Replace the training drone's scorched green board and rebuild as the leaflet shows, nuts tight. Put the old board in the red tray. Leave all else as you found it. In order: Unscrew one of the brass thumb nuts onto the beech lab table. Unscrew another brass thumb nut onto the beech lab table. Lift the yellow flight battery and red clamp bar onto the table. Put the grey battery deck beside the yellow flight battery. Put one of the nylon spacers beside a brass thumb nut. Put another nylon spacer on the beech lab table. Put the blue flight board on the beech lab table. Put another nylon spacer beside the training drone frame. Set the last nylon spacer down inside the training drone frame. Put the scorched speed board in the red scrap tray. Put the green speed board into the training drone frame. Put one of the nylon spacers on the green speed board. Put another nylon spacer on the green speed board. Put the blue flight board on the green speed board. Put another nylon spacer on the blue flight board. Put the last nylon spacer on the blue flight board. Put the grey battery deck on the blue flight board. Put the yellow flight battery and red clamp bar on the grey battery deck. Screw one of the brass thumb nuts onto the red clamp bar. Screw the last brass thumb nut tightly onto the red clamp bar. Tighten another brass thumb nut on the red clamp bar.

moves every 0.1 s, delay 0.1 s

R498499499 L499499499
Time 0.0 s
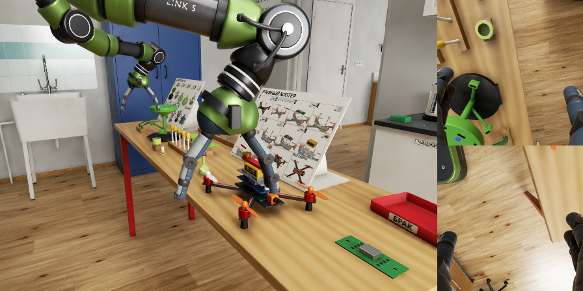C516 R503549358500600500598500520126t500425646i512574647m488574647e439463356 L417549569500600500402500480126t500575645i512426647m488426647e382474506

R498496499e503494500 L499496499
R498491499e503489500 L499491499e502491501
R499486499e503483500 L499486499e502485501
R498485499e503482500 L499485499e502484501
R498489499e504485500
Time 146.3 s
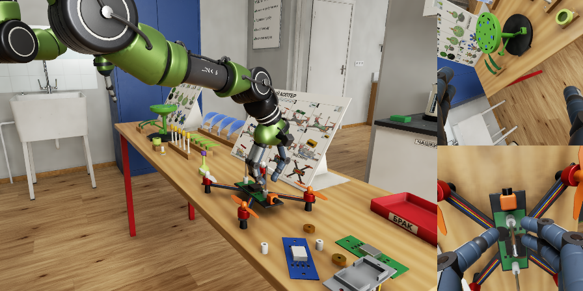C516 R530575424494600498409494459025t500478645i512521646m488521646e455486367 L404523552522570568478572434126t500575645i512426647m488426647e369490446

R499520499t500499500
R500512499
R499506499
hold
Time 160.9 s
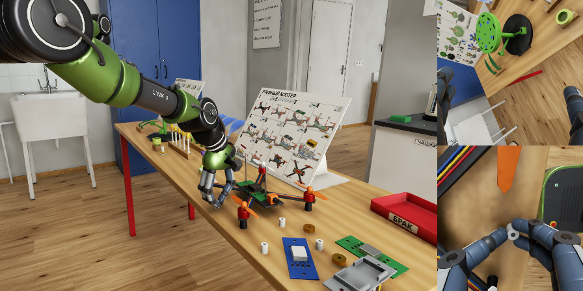C516 R499589425495600496422494438004t500489644i512510646m488511645e440490358 L404523552522570568478572434126t500575645i512426647m488426647e369490446

hold
R500500499
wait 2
R500501499t500501500i500499500m500499500
Rt500499500i500501500m500501500
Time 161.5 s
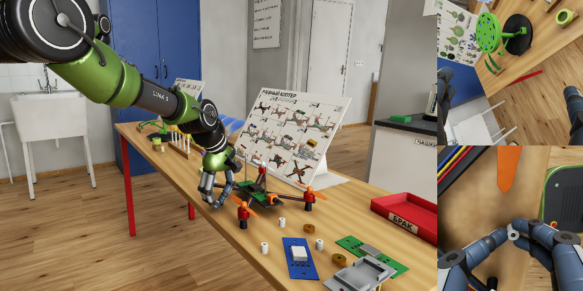C516 R499589425495600496422494438004t500489644i512511646m488511645e440489358 L404523552522570568478572434126t500575645i512426647m488426647e369490446

R500499499t500497500i500502500m500502500
R500496499t500496500i500504500m500504500
R500489499t500495500i500505500m500505500
R500482500t500490501i500510501m500510501
R505472501500501500500t500491501i500509501
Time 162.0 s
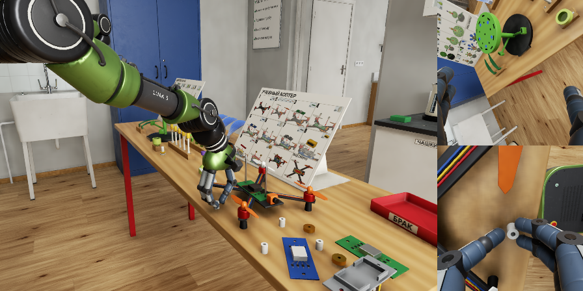C516 R499588425495600496422494438013t500484644i512515646m488515645e440490358 L404523552522570568478572434126t500575645i512426647m488426647e369490446

R511464504501503499500t500493501
R522457508501506499500m500503500
R532453512502509498500i500502500m500502500
R542451516502511498500
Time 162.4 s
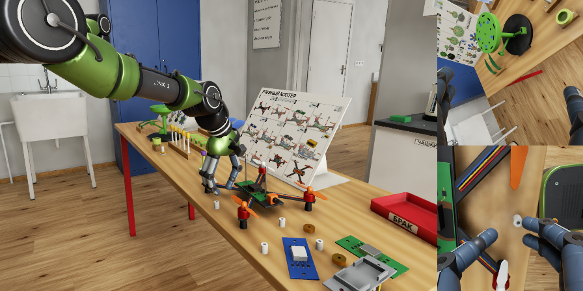C516 R503577427496600497420495441029t500476645i512522647m488522646e439490356 L404523552522570568478572434126t500575645i512426647m488426647e369490446

R546451517502513497500
R545455516501513497500
R540461515501512498500
R532470512501509498500
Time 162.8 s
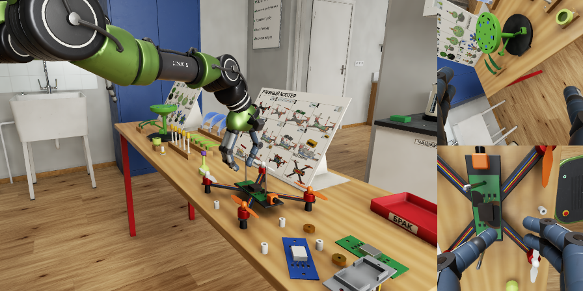C516 R516563432498600500413498451030t500476645i512524647m488523646e444489360 L404523552522570568478572434126t500575645i512426647m488426647e369490446

R524479508501507498500
R514487504500504499500
hold
hold
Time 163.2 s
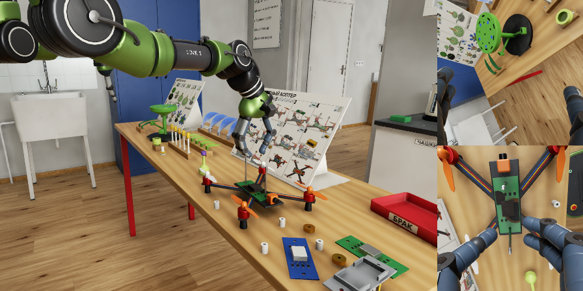C516 R524557435500600500409500458030t500476645i512524646m488523646e448488365 L404523552522570568478572434126t500575645i512426647m488426647e369490446

hold
hold
R500506500
R500513500
R500524499
